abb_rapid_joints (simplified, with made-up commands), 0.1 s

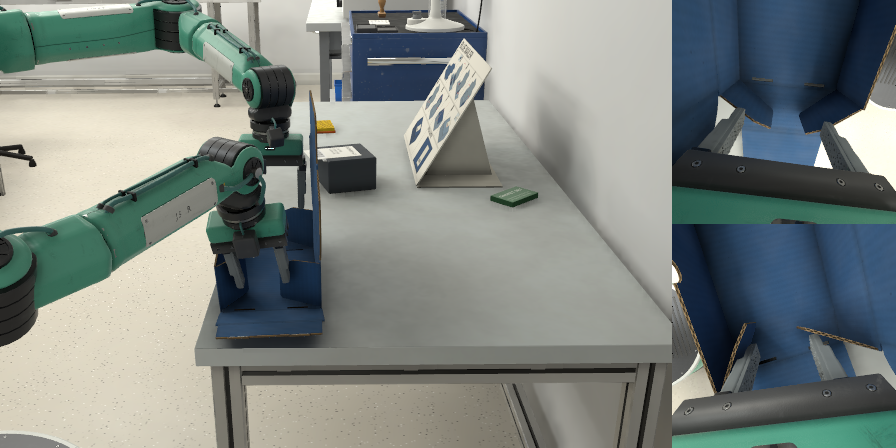R joints 66 34 -71 96 73 -77 -32, 632 -99 833, 15 30 -94, 99 -4 14, 60. L joints 93 32 -102 90 93 -79 -32, 632 144 866, -1 0 -100, -100 0 1, 90. Torso joints 571. Base. Camera 751 -1179 1349, 0 93 -37, 100 0 -1
T_ROB_R: MoveAbsJ [65.5,34.4,-70.6,96.1,72.7,-77.4,-32.0], v10, fine, tool0;
T_ROB_R: g_MoveTo 59.8;
T_ROB_L: MoveAbsJ [93.0,31.6,-102.3,90.3,92.8,-79.2,-32.1], v10, fine, tool0;
T_ROB_L: g_MoveTo 90.4;
Set_torso [570.5];
Set_base [0.0,0.0,0.0];

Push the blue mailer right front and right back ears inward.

T_ROB_R: MoveAbsJ [65.6,34.0,-70.6,96.0,72.6,-77.5,-31.8], v40, fine, tool0;
T_ROB_R: g_MoveTo 59.9;
T_ROB_L: MoveAbsJ [92.5,31.3,-102.5,89.9,92.7,-78.9,-32.4], v40, fine, tool0;
Set_base [0.1,0.2,0.0];
